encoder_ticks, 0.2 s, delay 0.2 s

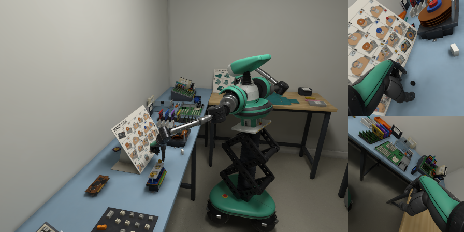R joints 127 113 -87 125 108 -85 -14, 334 -398 227, 0 0 -100, 87 50 0, 15, tips 15 26 124, 16 68 125, 6 44 75, -10 40 66, -21 39 60. L joints 89 112 -99 50 141 -74 -87, 181 763 47, -1 0 -100, -96 26 1, 39, tips 15 -9 125, 15 -84 126, 6 -44 74, -10 -40 66, -22 -39 59. Torso joints 234. Base. Camera -698 1517 762, 66 -66 -37, -71 -70 -2
3494,3333,1056,3467,3277,1080,1890,15,15,26,124,16,68,125,6,44,75,-10,40,66,-21,39,60,3065,3323,918,2620,3649,1202,1053,39,15,-9,125,15,-84,126,6,-44,74,-10,-40,66,-22,-39,59,234,0,0,2048

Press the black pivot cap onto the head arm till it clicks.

3494,3333,1056,3467,3277,1080,1890,14,15,26,124,15,67,125,7,43,74,-10,40,66,-21,39,60,3079,3316,887,2617,3662,1219,1047,18,15,-22,125,15,-69,126,7,-44,74,-10,-40,66,-21,-39,59,234,0,0,2048
